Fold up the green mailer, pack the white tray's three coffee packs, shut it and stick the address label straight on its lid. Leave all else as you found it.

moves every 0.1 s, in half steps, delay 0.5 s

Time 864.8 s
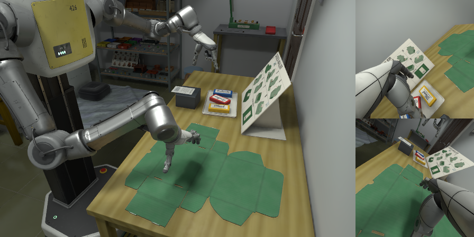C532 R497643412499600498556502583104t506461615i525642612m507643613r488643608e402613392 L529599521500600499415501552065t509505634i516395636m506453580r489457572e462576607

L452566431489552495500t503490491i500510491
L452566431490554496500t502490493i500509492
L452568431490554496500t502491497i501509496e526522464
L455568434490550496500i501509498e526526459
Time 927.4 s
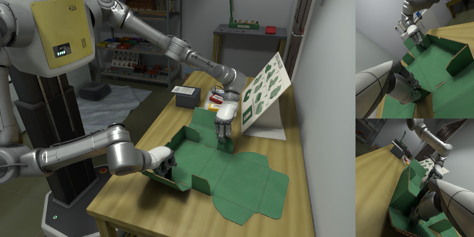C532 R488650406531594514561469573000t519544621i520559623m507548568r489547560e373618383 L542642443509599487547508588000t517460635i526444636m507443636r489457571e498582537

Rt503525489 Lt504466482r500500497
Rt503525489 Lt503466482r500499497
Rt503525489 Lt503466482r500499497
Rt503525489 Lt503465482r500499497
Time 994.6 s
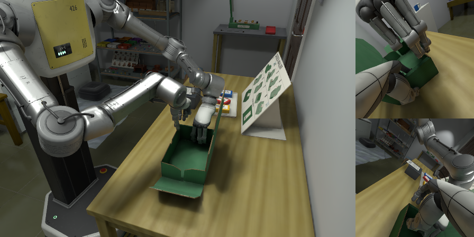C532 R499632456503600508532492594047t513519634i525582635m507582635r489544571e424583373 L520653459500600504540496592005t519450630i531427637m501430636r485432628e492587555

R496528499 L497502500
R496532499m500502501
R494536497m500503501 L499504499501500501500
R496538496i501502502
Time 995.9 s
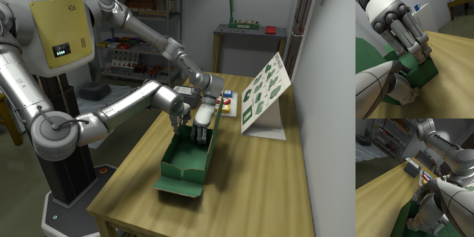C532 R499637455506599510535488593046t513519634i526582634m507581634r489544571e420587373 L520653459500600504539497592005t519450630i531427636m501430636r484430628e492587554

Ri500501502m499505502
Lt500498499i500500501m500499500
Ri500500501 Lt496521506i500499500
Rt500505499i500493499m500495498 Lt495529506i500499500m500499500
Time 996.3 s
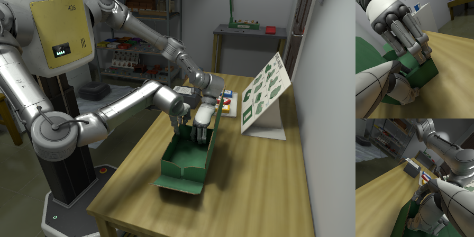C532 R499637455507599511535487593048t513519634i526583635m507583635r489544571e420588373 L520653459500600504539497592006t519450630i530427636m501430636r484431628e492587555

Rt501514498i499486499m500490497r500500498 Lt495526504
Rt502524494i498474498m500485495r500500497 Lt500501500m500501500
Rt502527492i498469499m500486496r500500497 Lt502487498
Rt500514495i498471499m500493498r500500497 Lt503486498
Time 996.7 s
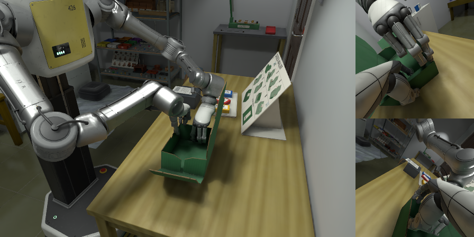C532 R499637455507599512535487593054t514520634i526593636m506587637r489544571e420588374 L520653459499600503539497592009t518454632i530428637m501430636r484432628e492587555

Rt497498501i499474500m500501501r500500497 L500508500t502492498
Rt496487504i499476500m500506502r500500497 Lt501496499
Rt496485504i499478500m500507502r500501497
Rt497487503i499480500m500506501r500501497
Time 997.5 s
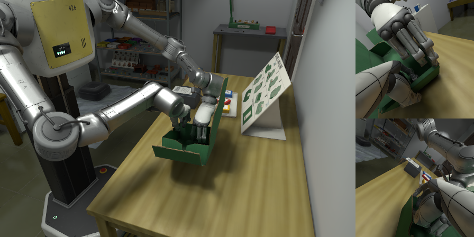C532 R499639456506599511535487593033t517538631i526600634m506574633r489544565e420588374 L520652459499600504540497592018t516464634i530429636m501430636r484432628e493587555

R494508492t500506499i499478500m500497499r500500501
R496500493t500512498i499475500m500494499r500501499
R494498494t500510498r500501498
R494500497t498489502i500494501m500506502r500499506
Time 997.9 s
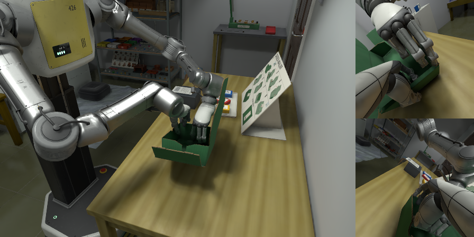C532 R499639456506599511535487593049t514525633i526601634m506580634r489545562e420588374 L520652459499600504540497592018t516464634i530429636m501430636r484432628e493587555

R496498499r500499506 L499496501
R496498499m500506501r500499506
Ri501500500r500499504 L497496500
hold
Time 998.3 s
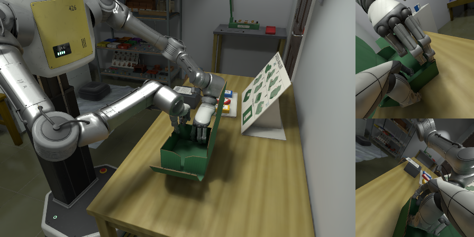C532 R499637455505599509535489593031t516532632i525582634m507576634r489546563e420587373 L520653459499600504540496592019t516464634i530427636m501430636r484432628e492587554

R497498500500500500500
R497496500 L497498500
R497496500i499500500 L497494503
R492490500504508499500 L497492503t500499500r501500501
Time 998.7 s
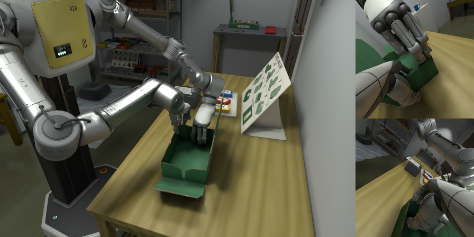C532 R499636454504600507535492593047t513520634i526582636m507583636r489544569e421586373 L520653459500600504540496592019t516464634i530426636m501430636r484432628e493587555

R483482497511518494500 L497494500
R483484497511518494500
Lt500498500r501499501
R497500500 Lt500497500r502499501
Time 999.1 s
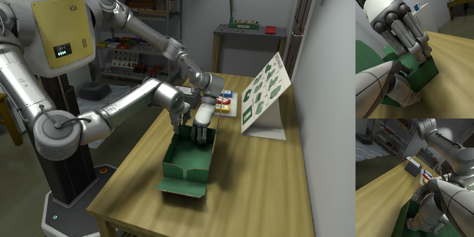C532 R499636454504600507535492593047t513519634i526582635m507583635r489543572e421586373 L520653459500600504540496592019t516464634i530427636m501430636r484432628e493586555

Lt501496500r503499502
L499498501
hold
Lt500499500
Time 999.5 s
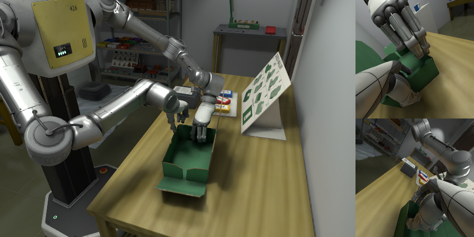C532 R496633454508599512544486588047t513519634i525582635m507583635r489543572e415590371 L520652460500600504539496592018t516463634i530427636m501430636r485431629e493586556

L497498500
hold
hold
R488478478500502500500 L500496497
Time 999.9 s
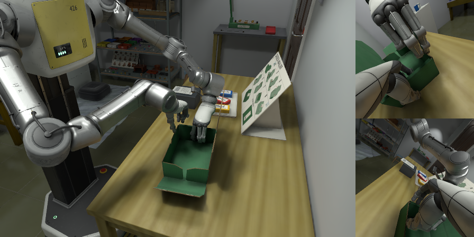C532 R497633454508599512544486588047t513519634i525582635m507583635r489543572e415590371 L520652460500600504539496592014t517459634i530427636m501430636r488430631e493586556

R481460454500502503500 L500488494
R492466436500498503500 L497460494
R509480428501492501500 L496434499499496499500
R519488423501488501500 L483432506484482502500
R521492429500488500500 L472444512472470506500
R512494459500492500500 L478468512477478506500
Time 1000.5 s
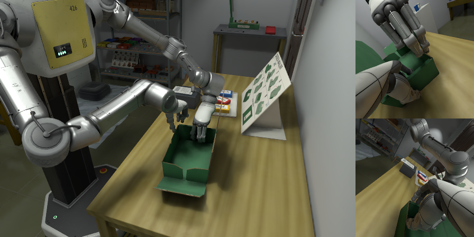C532 R495630451508599512545486588047t513519634i525582635m507583635r489543572e413587367 L520651460500600504539496592013t517458634i530427636m501430636r488430631e493586555

L490488504
hold
hold
L497500500
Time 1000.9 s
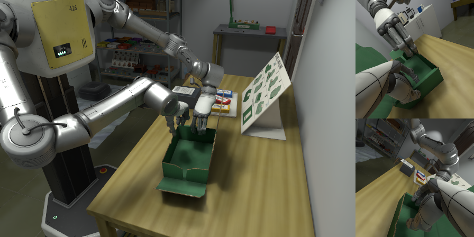C532 R498626435506599513540486591047t513519634i525582635m507583635r489543572e412579360 L518639459499600497531503595013t517458634i530427636m501431636r488430631e491584565

R497498500
L496500501
L497502500
hold
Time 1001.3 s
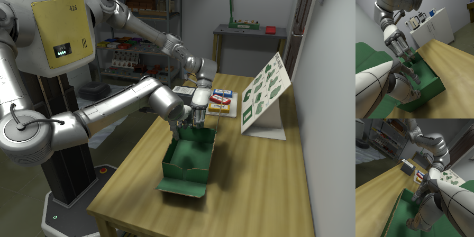C532 R499626432506599513538486592047t513519634i525582635m507583635r489543572e412578359 L516636460497599490525510596013t517458634i530427636m501431636r488430631e489585568

hold
hold
R494500455t500501500i500499500m500499500 Lt499509500i495505499m504502500r501527472
R490502410500498500500 Lt498511500i495503499m504499500r501526445
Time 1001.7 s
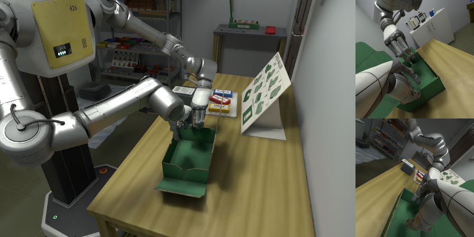C532 R499626432505599513538486592047t513519634i525582635m507583635r489543572e412578359 L516636460497599490525510596013t517458634i530427636m501431636r488430631e489585568

R487502390 Lr501516449
R488500391500498500500m500499500 Lm502498500r501500473
R488500394500496500500
R488500394
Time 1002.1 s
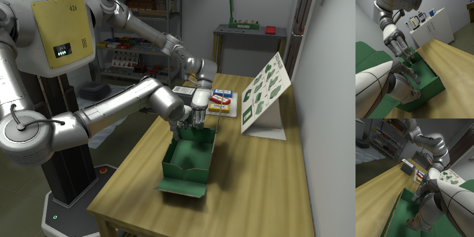C532 R499626428505599513538486592047t513519634i525582635m507583635r489543572e411578358 L516637460497599490525511596014t517460635i529428636m502431636r488441624e489585568

R488502394500498500500 L494500503496500496500r500500499
R486502394503498500500 L492500503491500494500
R479504396507496498500 L490500502490500493500
R476504396513494496500 L490502502490500493500
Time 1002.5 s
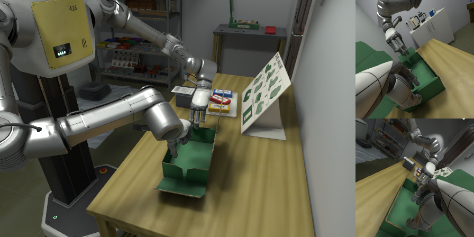C532 R496627404506599514536485592045t513520634i525581635m507581635r489543572e403574351 L516637460497599490525510596023t515469634i525430635m506429636r489457572e489585568

R474504394517494494500e504494499 L489504500490502493500
R473506393518494495500e518492504 L490504499490502493500
R473506393518494495500e537490514 L492504500490500493500
R474506406517494494500e557486522 L492502503490500493500
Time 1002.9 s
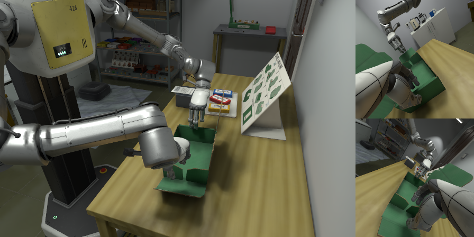C532 R493627381506598517533482592045t513520634i525581635m507581635r489543572e399572348 L515637460501599485525514596023t515469634i525430635m506429636r489457572e487587570

R484502445510496496500
R494500486
hold
hold
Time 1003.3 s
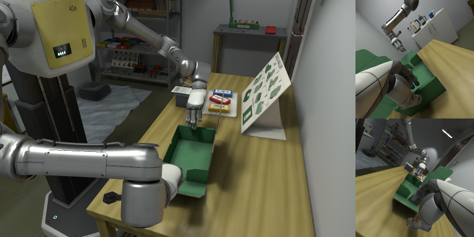C532 R488629357510594532528467590045t513520634i525581635m507581635r489543572e401570348 L513638460506597478526520594023t515469634i525430635m506429636r489457572e483589573

R497498503499500501500
hold
L500498500
hold
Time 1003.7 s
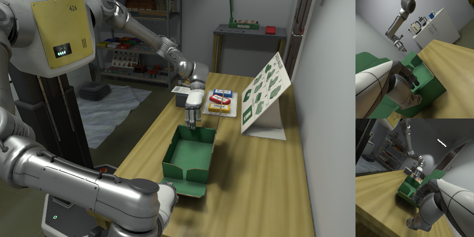C532 R486629350511592536526462589045t513520634i525581635m507581635r489543572e405569350 L513638460508597475527522594023t515469634i525430635m506429636r489457572e482590575

R497496503
hold
R497498503
hold
R497498503 L499508499
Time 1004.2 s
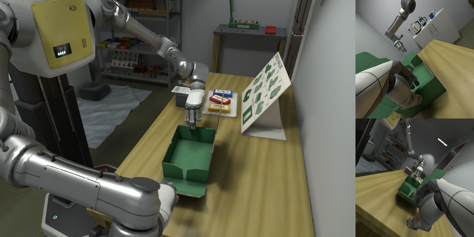C532 R486629350511593536526462589045t513520634i525581635m507581635r489543572e405569350 L513638460508597475527522594023t515469634i525430635m506429636r489457572e482590574

L499526499
L499538499
L500542500
L497532500
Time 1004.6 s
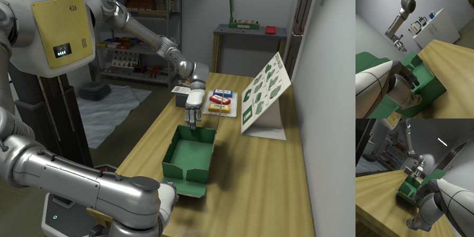C532 R486629350511593536526462589045t513520634i525581635m507581635r489543572e405569350 L513638460508597475527522594023t515469634i525430635m506429636r489457572e482590574

L496514501
hold
hold
hold
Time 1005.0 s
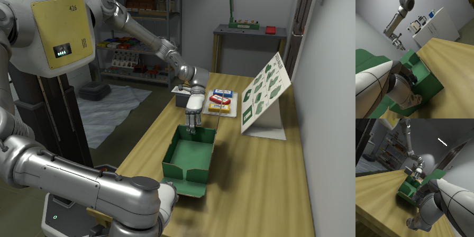C532 R486629350511593536526462589045t513520634i525581635m507581635r489543572e405569350 L513646459507597475527522594023t515469634i525430635m506429636r489457571e480593573

hold
Lt500497500i500502500m500503500
Lt501494500i500505500m500506500
Li500505500
Lt501495500i500505500m500506500
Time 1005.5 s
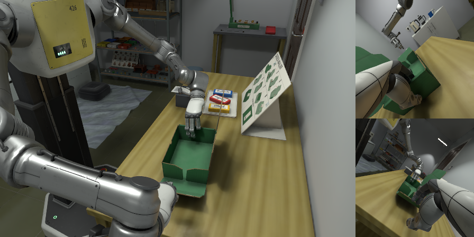C532 R486629350511593536526462589045t513520634i525581635m507581635r489543572e405569350 L513648459508597475527522594023t515469634i525430635m506429636r489457571e480594572

Lt501495500i500505500m500506500
Lt501495500i500505500m500506500
Lt500500499i500506500m500501499
Lt501491497i499504498m500505497r500500499
Lt503476491i498509496m500511494r500500497
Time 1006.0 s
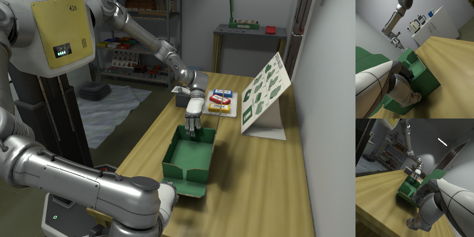C532 R486629350511593536526462589045t513520634i525581635m507581635r489543572e405569350 L513648459508597475527522594011t516463635i525435636m506436636r489457572e480594572

Lt505464483i497514493m499516491r500500497
Lt505463481i497517492m498518490r500500497
Lt504464482i496518492r500500497
Lt504465482r500500497
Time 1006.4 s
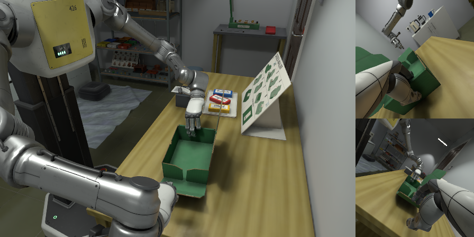C532 R486629350511593536526462589045t513520634i525581635m507581635r489543572e405569350 L513647459508597475527522594007t516462634i526440636m506439635r489457571e480594572

Lt504465482r500500497
R494498503 Lt505464482i497517493m495519490r500499497
R482498507500504500500 L499498501500506500500t505465482r500499497
R466498512500508500500 L499500501500512500500t505465482i498517492r500499497
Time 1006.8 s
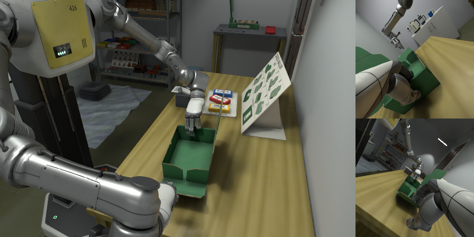C532 R486629350511593536526462589045t513520634i525581635m507581635r489543572e405569350 L513648459508597475527522594003t517459634i526440635m511439635r489457567e480594572

R459496513500510500500 L499500501500512500500t505465482i498520491m502516491r500499498
R459496513501512499500 L499500501499514499500t504465482m503514492
R459498513501512499500 L499500501499514499500t504465482i496519491m504515491r500498499
R459498513500510500500 L500502503499512501500t504465482m502516491
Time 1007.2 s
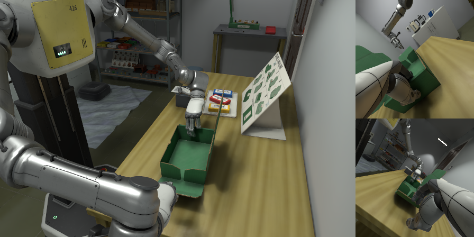C532 R485629351511593536527463589045t513520634i525581635m507581635r489543572e402570348 L513648459507597475529522593003t517459634i524438636m504441635r489456563e481593572

R461498515500510500500e447498485 L499512501500508503500t504466483i495517492m496519490
R463498515503508500500e452496489 L500522500t504466483m496521489
R476498507503506500500 L500522503t504466483m498520489
L499522504t504466482m496519490
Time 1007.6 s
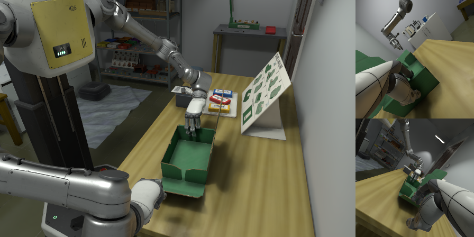C532 R476629353514593534534463586045t513520634i525581635m507581635r489543572e385572343 L513648459505596474538522590003t517459634i527440635m509439636r489454561e483591570

R503500503 Lt504466483
Lt504466483
R501504504 Lt504466483
R499524513501500499500 Lt504466482
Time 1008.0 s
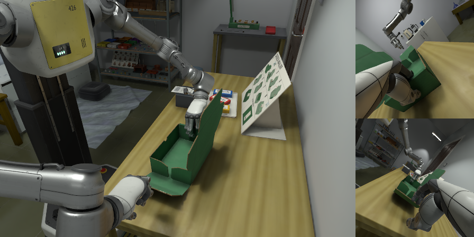C532 R469629356516593534540462584045t513520634i525581635m507581635r489543572e374572341 L513648459504596473541523588003t517458633i527439635m508438635r489453560e484591569

R495544523506500497500 Lt504466482
R493554527507502496500 Lt504466482
R495556528507502496500 L497520503t504466483
R495556528506502497500 Lt504466483
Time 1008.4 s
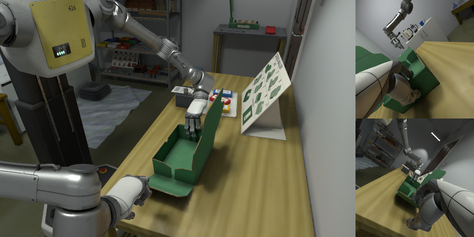C532 R469630356516593534540462584045t513520634i525581635m507581635r489543572e374572341 L513648459504596474542523588003t517458633i526439635m502439635r489453560e484591569

R496552527506502497500e506530517 Lt504466483
R497532517 Lt504466483
R499508507 Lt504466483
Lt504466483
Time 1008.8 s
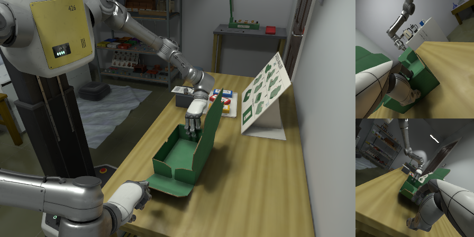C532 R468641361519590538539457581045t513520634i525581635m507581635r489543572e373580345 L513648459504596474542523588003t517458633i526439635m502439635r489453560e484591569

Lt504466483
Lt504466483
Lt504466483
R503498500 Lt504466483
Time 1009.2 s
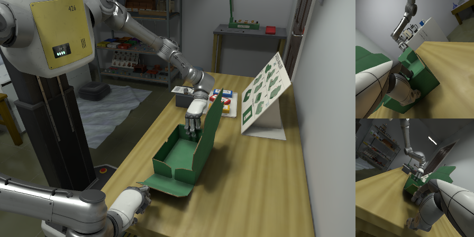C532 R467648365521589541539454580045t513520634i525581635m507581635r489543572e373584347 L513648459504596474542522588003t517458633i526439635m502439635r489453560e484591569

R504498499 Lt504466483
R503500500 Lt504466483
Lt504466483
Lt504466483
Lt504466483
R511498511499498501500 Lt504466483
